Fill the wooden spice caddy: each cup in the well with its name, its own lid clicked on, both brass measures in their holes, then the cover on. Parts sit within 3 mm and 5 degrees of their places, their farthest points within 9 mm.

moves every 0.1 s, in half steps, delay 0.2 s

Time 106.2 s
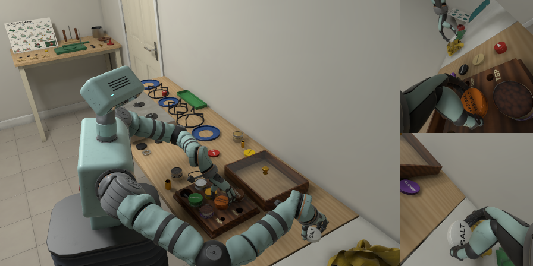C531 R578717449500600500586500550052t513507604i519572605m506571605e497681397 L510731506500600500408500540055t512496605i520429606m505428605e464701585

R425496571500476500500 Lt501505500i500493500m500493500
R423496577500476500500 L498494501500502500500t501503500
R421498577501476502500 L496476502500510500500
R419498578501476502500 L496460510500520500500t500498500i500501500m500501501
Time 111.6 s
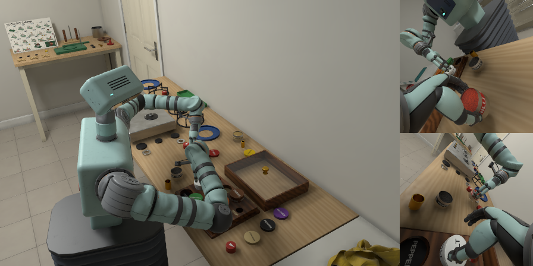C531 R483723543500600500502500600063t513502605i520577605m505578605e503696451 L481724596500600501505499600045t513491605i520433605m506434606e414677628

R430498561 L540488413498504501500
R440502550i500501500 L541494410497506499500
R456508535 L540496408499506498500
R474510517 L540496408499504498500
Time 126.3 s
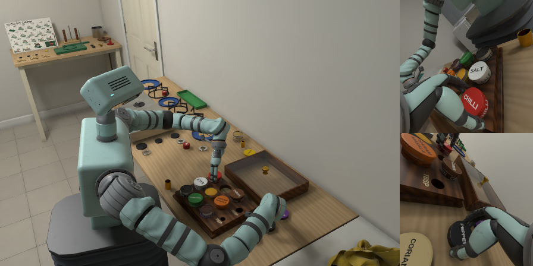C531 R551742485499600500528500596052t513507605i520571605m505571605e497698409 L505730548500600500513500599068t512501604i520421605m506421605e449693608

R463426519500494500500m500491499 L517470552500464500500t500497500i500501500m500501500
R436444534500492500500 L521482567500464500500t500501500i500501500
R419466544501492502500 L524490575500464500500t500503500
R411484547501492502500 L526496574502464499500t500502500
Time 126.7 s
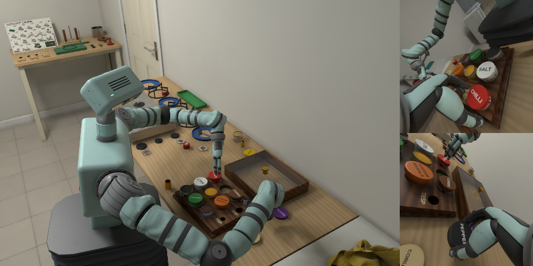C531 R547728487500600500523500597052t513506605i520570605m505570605e499691407 L507724554500600500491500600059t513496605i520423605m506424605e445689613

R409494548500492500500 L526496574502464499500
R409498548500492500500 L526496574500466500500
R407498548501492502500 L526496574502466499500
R407498548501492502500 L526498574502464499500
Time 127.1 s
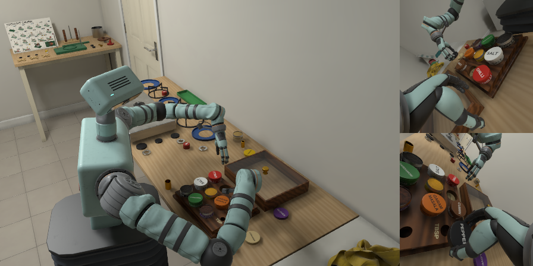C531 R526724499501600500517500599052t513506605i520570605m505570605e499691408 L514722573499600500460500592063t512499605i520423605m506422605e438686618

R409498548500494500500 L525496572501464497500
R409498548500494500500e505522545 L525496572501464497500
R409498548501492502500 L524498575502464499500e498500501
R409498548501492502500 L525496572502464499500
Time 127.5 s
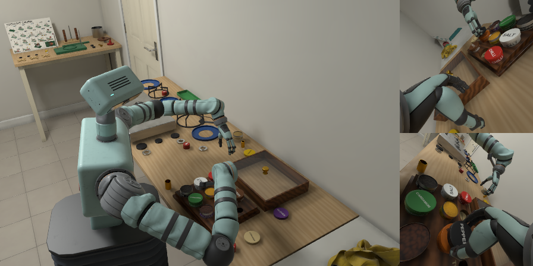C531 R508724508501600499512500599052t513506605i520570605m505570605e501693414 L520722587500600500440500580063t512499605i520423605m506422605e436684620

R409496548502492499500 L527496571500464500500
R411496547502492499500 L525496572502464499500
R421500540501492502500 L525496572502464499500
R435506531501494502500 L527496571502464499500
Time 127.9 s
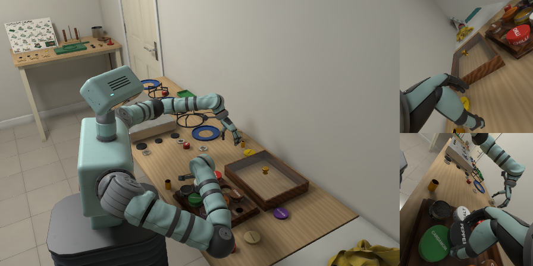C531 R488724520501600500506500600051t513506605i520570605m505570605e502697426 L526722604499600500420500560063t512499605i520423605m506422605e436683620

R458508519500496500500 L526496569502464499500
R483508507 L526496569502464499500
R495506498 L526496569502468499500
L527496567502474499500
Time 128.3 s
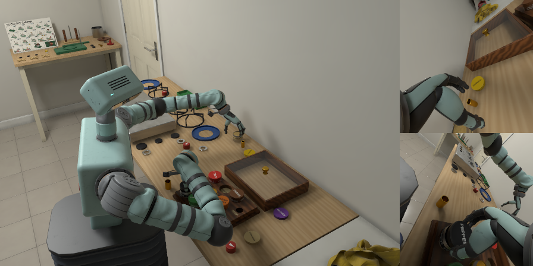C531 R474726527501600500502500600051t513506605i520570605m505570605e502699438 L532722621499600500406500535063t512499605i520423605m506422605e439682619

L523500556504482498500
L516506539504490498500
R499498498t500519498 L508508520
L502508504
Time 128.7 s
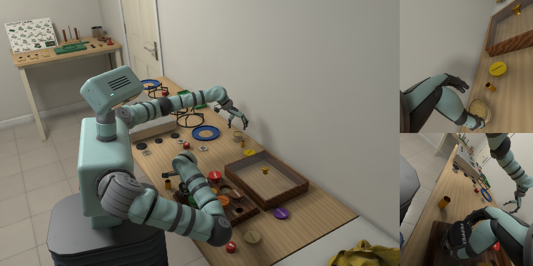C531 R474727527501600500502500600051t513506605i520570605m505570605e502700438 L537723637499600500401500516063t512499605i520423605m506422605e447680615

hold
L496498495
hold
L498496496
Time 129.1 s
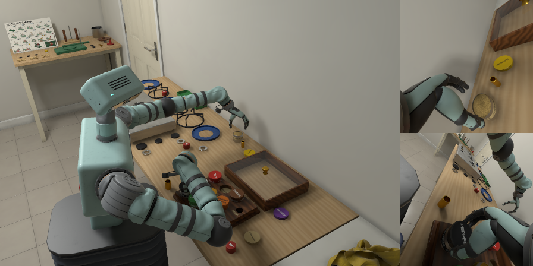C531 R474727527501600500502500600051t513506605i520570605m505570605e502700438 L539725640500600501401500514063t512499605i520423605m506422605e450680613

hold
hold
hold
hold
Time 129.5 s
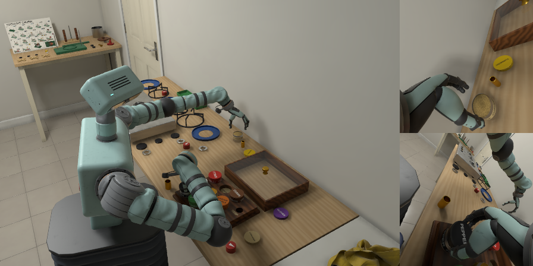C531 R474727527501600500502500600051t512506605i520570605m505570605e502700438 L539725640500600501401500514063t512499605i520423605m506422605e450680613

R498496496 L497494493
hold
hold
R499502498 L497508497
R497508499 L497522497
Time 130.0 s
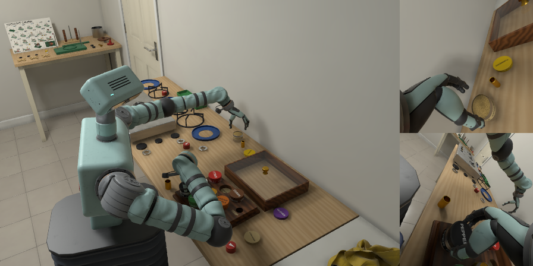C531 R474727527501600500502500600051t512506605i520570605m505570605e502700438 L539725639500600501401500514063t512499605i520423605m506422605e450680613

R497510499 L497534497
R499510498t501514499i499493500m500493499 L496540495t500499500i500502500m500503500
R499510498t500505500i500497500m500498500 L497532497t500493500i500508500m500509500
R497508499t500499500i500501500m500501500 L498520496t500489500i500511500m500512500
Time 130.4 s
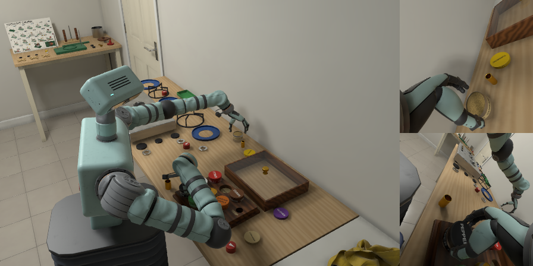C531 R474729527500600500502500600051t512506605i520570605m505570605e501702438 L539732639500600501401500514063t512499605i520423605m506422605e451682612

Rt500499500i500501500m500501500 L498508496t500490500i500511500m500512500
Rt500499500i500502500m500502500 Lt500490500i500504500m500505500
R498498496t500498500i500502500m500502500 Lt501498500i500501500m500501500
Rt500494500i500507500m500507500 Lt501490499i499504499m500504499
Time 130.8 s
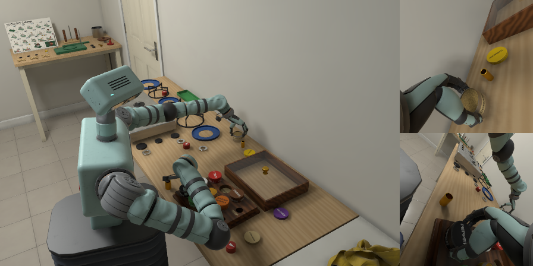C531 R474731527501600500502500600055t512504605i521572605m505572605e500703437 L539736639500600501401500514047t512492605i520432606m506432605e452684610

Rt500494500i500507500m500507500 Lt501483498i499508499m499508498
R499494498t500497500 L497494497500502500500t501481497i499509499m499509498
R501478497500506500500 L497478497500510500500t501480497i499511499m500511498
R510462494500510500500t500499500i499502500m500502500e510482503 L498458494500520500500
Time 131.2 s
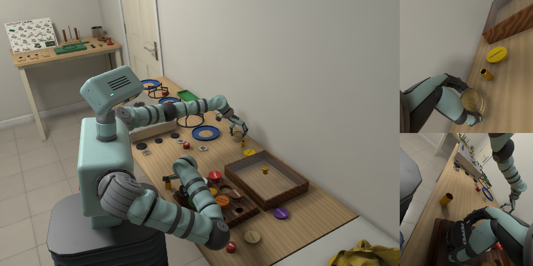C531 R474730527501600500502500600068t512499605i521579605m505579605e500703437 L538736639500600501401500515046t513490605i520432605m505432605e452684610

R543464485500514500500 L495438487500528500500
R576478474500518500500m500501500 L492422475500534500500
R590488468502518499500 L488428449500536500500
R597494467502518499500 L480446424500536500500
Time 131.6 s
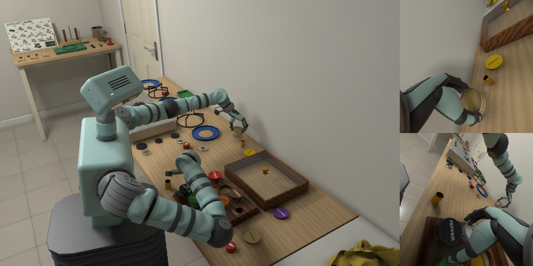C531 R484724525500600499512501599071t512498605i520581605m505581605e503698433 L538725637500600501406500535045t513490605i520432605m506433605e455678610

R599496468500518500500 L475470411498536501500
R598498469500518500500 L475488407498536501500e477512512
R598498469499518498500e497494471 L476494404498536501500
R597498467499518498500e498496479 L475496402498536501500
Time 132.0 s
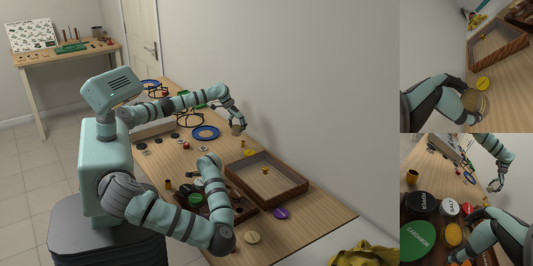C531 R503724519500600500524500597071t512498605i520581605m505581605e503695425 L535718622500600501417500556045t513490605i520432605m506433605e449680614

R597498467500518500500 L477498401498536501500
R598496469501520497500 L477498401498536501500
R598496469501520497500 L477496401498538501500
R597498467499518498500 L475496400498538501500
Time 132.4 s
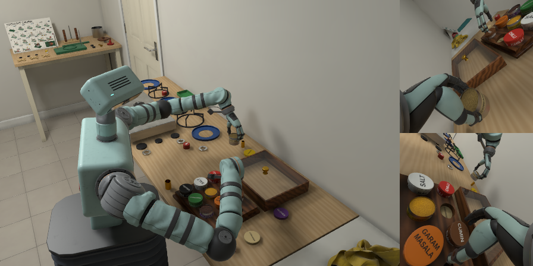C531 R525724512499600500537500593071t512498605i520581605m505581605e503693419 L530717601501600501436500577045t513490605i520432605m506433605e445683616

R598498469499518498500 L475496400498536501500
R596496470501518497500 L475498402499536503500
R596502470502518499500 L477498401499536503500
R592510471499518498500 L477496401498536501500
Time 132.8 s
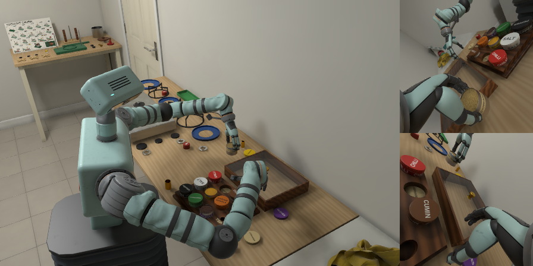C531 R548724505499600500550500587071t512498605i520581605m505581605e504690419 L525717580501600500460500591045t513490605i520432605m506433605e447686614

R567526479499516498500 L476496404498536501500
R540538488499512498500 L476496404498536501500
R517530495499508498500 L476496404498536501500
R502516499 L476498404500536500500
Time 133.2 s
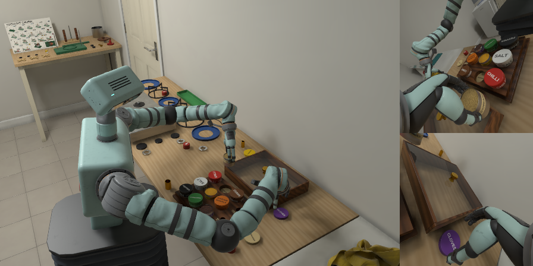C531 R565729499499600501561500580071t512498605i520581605m505581605e505689424 L521717558500600500486500599045t513490605i520432605m506433605e453688608

R496506500 L475502407500530500500
L478508414499524498500
L486524443
L492536475498504501500
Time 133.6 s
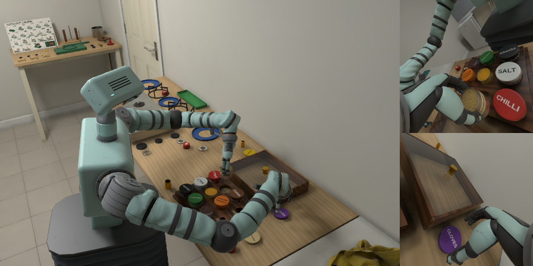C531 R567732499499600500562500578071t512498605i520581605m505581605e505691425 L516718537500600500511500599045t513490605i520432605m506433605e461689600

L495528493
L498514501
L498504501
hold
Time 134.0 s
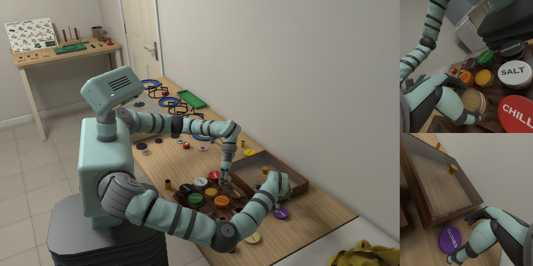C531 R567733499500600500562500578071t512498605i520581605m505581605e505692425 L514725532500600500515500599045t513490605i520432605m506433605e462694595

hold
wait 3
R496496502 L497498503
L498498505
hold
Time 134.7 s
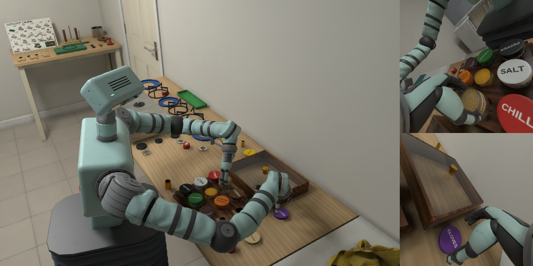C531 R567732499500600500562500578071t512498605i520581605m505581605e505692425 L515725532500600499515501599045t513490605i520432605m506433605e462694595

hold
hold
L499500498
L500502496
L500504496
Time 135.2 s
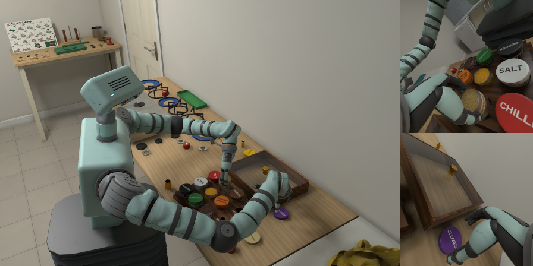C531 R567732499500600500562500578071t512498605i520581605m505581605e505692425 L515726532500600499515501599045t513490605i520432605m506433605e462694595

L499506498t500480497m500511497
L498508501
L498508501
L498506501
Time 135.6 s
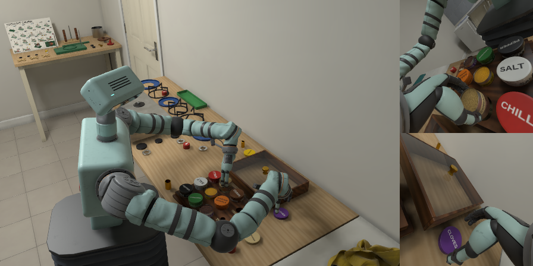C531 R567732499500600500562500578071t512498605i520581605m505581605e505692425 L515727532500600499515501599045t513490605i520432605m506433605e462695594

L497506499
L497506499
L497508499
L497508499
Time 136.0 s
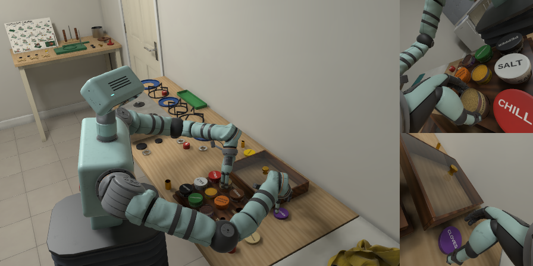C531 R567732499500600500562500578071t512498605i520581605m505581605e505692425 L515730532500600499515501599045t512491605i520433605m506433605e462696594

L497508499t501482497i499509499m500510498
L498506501t500492499i500504499m500504499
L498506501t500501500i500499500m500499500
L497504499
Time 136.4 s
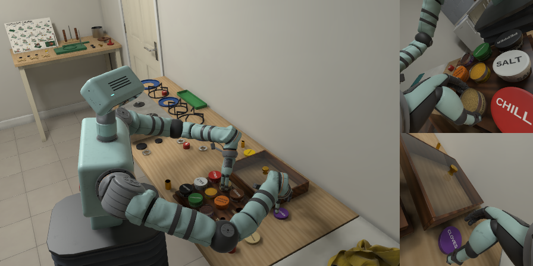C531 R567732499500600500562500578071t512498605i520581605m505581605e505692425 L515732532500600499515501599045t512491605i520433605m506433605e461698593

Lt500501500i500498500m500498500
Lt500501500i500498500m500498500
Lt500503500i500496500m500496500
Lt501507500i500493500m500493500
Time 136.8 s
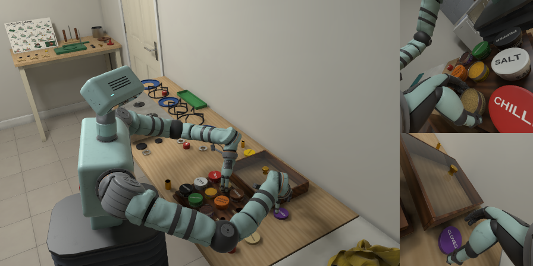C531 R567732499500600500562500578071t512498605i520581605m505581605e505692425 L515733532500600499515501599050t512493605i521431605m506431605e461698593

Lt501505500
hold
Li499498500
R498506501 Lt500499500
R497518499
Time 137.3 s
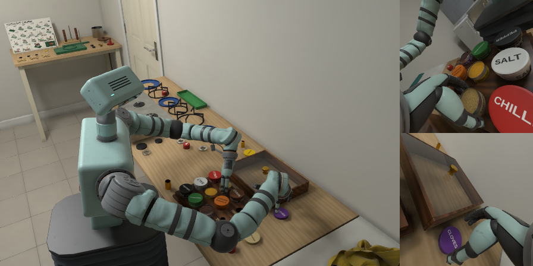C531 R567732499500600500562500578071t512498605i520581605m505581605e505692425 L515734532500600499515501599062t513499605i521424605m506424605e461698593

R496526500 L498482501500492500500
R496532502i500499500m500499500 L498462501500482500500t500501500i500499500m499498500
R498530501t500506500i500493500m500494500 L506454521500474500500t500504500i500496500m499496500
R497524499t500511500i500488500m500488500 L521458552500468500500
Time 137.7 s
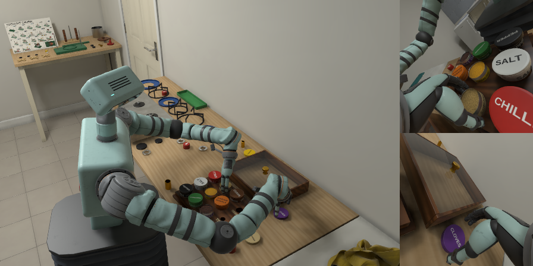C531 R567737499499600500562500578071t512498605i520581605m505581605e504693426 L515732532500600500513500599062t513498605i520423605m506424605e461698594

R497512499t500511500i500488500m500488500 L533470575500464500500m500497500
Rt500510500i500491500m500493500 L538486588500462500500
Rt501500500i501500500m500499500 L540496594500462500500
Rt501508500i500497500m500497499 L542498593502464499500
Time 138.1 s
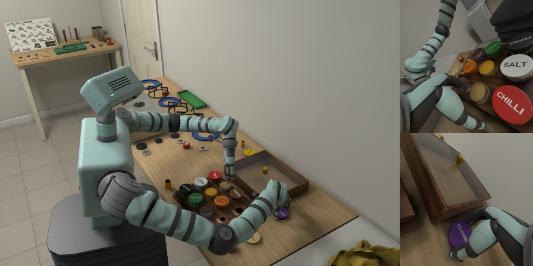C531 R567742499500600500562500578054t512505605i520572605m505572605e503696427 L520724542500600500489500599069t513502605i520419605m505420605e458693601

Rt501516499i499494500m500493499 L541496591502464499500
Rt501520498i499491499m500491498 L541496591502464499500
R497482499500496500500 L542496593502464499500
R496460500500490500500t501520498i499489499m500489498 L542496593501462497500
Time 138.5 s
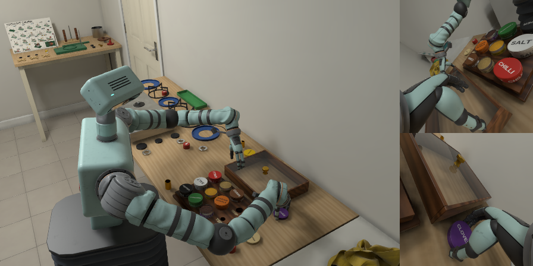C531 R567742499500600500562500578053t513506605i520571605m505571605e503696427 L529724563499600500461500592070t513502605i520419605m505419605e454690606

R485436500500486500500 L541496591501462497500
R467418498500484500500 L541498591502464499500
R440426496500482500500 L541500591502464499500
R412452495500482500500 L540506587502464499500
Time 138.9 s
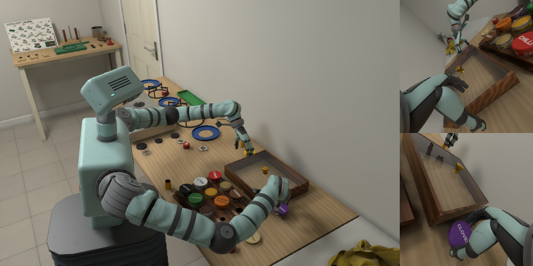C531 R566735500500600500557500582051t513507605i520571605m505570605e504693425 L539724584500600499437500578070t513502605i520419605m505419605e454687607

R396476493500482500500 L530520570502466499500
R389492493501480502500 L520536544504472498500
R387498494499480503500 L511534521504482498500
R386498495499480503500 L502520506
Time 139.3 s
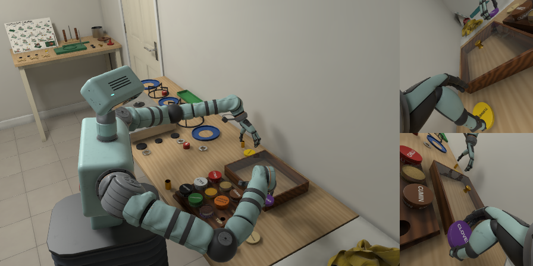C531 R548724499501600500546499589051t513506605i520570605m505570605e502690414 L548726603499600499418500558070t513502605i520419605m505419605e459684604

R386498495501480502500 L497508499
R387500494501482502500 L497502497
R387500494499482503500e484512481
R387498494499480503500e486514486
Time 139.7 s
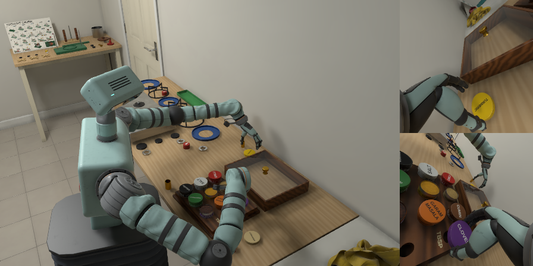C531 R524724498501600500532499595051t513506605i520570605m505570605e498691405 L550732606500600500414500551070t513502605i520419605m505419605e460685602

R401502495499482503500
R419508496499486503500
R447510498501490502500
R478510500
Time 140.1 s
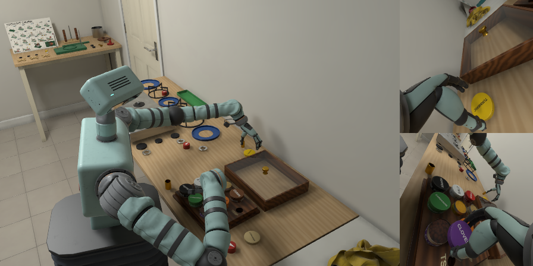C531 R501724497501600500519500598051t513506605i520570605m505570605e495693402 L550732606500600500414500551070t513502605i520419605m505419605e461685602

R496506500
hold
hold
hold
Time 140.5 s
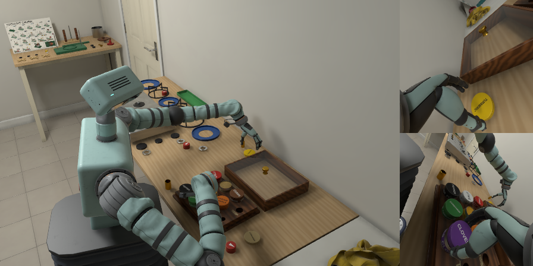C531 R494727497501600500514500599051t513506605i520570605m505570605e493696401 L550732606500600500414500551070t513502605i520419605m505419605e461685602

hold
R497498499
L497494497
hold
L497496497
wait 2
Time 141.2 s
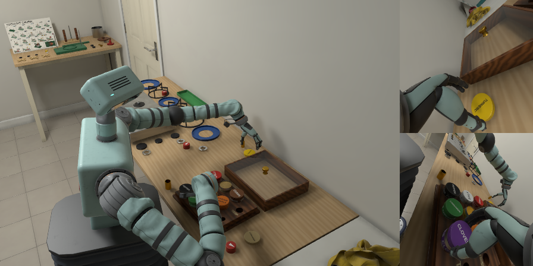C531 R494727496500600500514500599051t513506605i520570605m505570605e493696401 L550732606500600500414500551070t513502605i520419605m505419605e460685602

R498502501 L497508499
R498508501 L497522497
R499510498 L497530497
R499508498t500515499i499492500m500493499 L497534497t500497500i500503500m500503500
R497510499t500505500i500497500m500497500 L497528497t500492500i500508500m500508500
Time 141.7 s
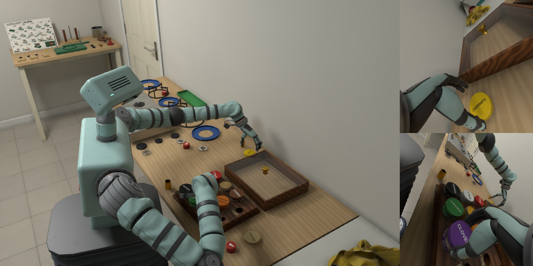C531 R494728497500600500514500599051t513506605i520570605m505570605e493697401 L550735606500600500414500551070t513502605i520419605m505419605e461687601

R497510499t500499500i500501500m500501500 L497520499t500488500i500512500m500512500
Rt500499500i500501500m500501500 L497508499t500489500i500512500m500512500
Rt500499500i500502500m500502500 Lt500498500i500501500m500501500
Rt500498500i500503500m500502500 Lt500491500i500502500m500502499
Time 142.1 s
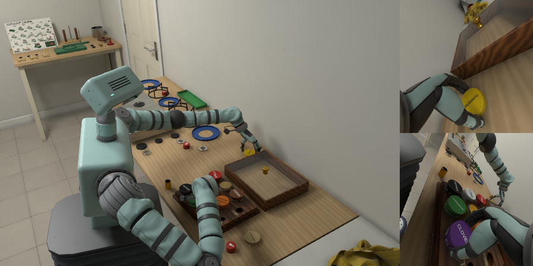C531 R494731497500600500514500599053t513505605i520571605m505571605e492698401 L550742606500600500414500551057t513496605i520426605m505426605e462689598

Rt500495500i500507500m500507500 Lt501483499i499505500m500505499
Rt500494500i500507500m500507500 Lt501480499i499508500m500508499
R498494501t500496500 L497494499500502500500t501480497i499510499m500510498
R499478498 L497478497500508500500i499511499m500511498
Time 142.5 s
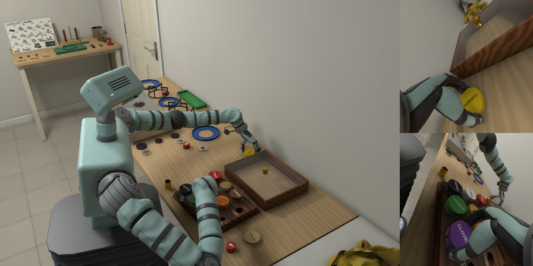C531 R494731496500600500514500599062t513502605i520577605m505576605e492698401 L550742606500600500414500551052t513493605i520428605m505428605e462689598

R508462493t500499500i500501500m500502500 L496456495499516498500
R535466475 L489434489500524500500t501481498
R563476457 L482422477500528500500
R576486448e484474461 L470430452500528500500
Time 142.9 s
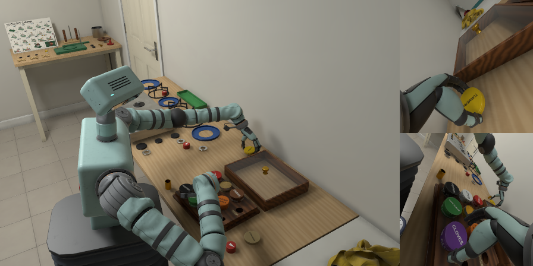C531 R496726495500600500514500599069t513498605i520580605m505580605e493695401 L550736605500600500419500559051t513493604i520429605m505428605e463687598

R581494444e483484468 L454450430500530500500
R583498443 L447474418498530501500
R583498445 L446490414498530501500
R582502447500502500500 L445498412498530501500
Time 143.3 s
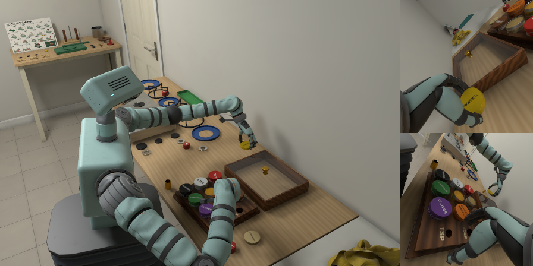C531 R514724484500600500514500599070t512498605i520580605m505581605e490689392 L542724594501600501434500575051t513493605i520429605m505429605e458686605

R576512448 L445500412499530503500
R555526460 L444498410499530503500
R531538476 L444498410498530501500
R513532490 L442498411496530502500
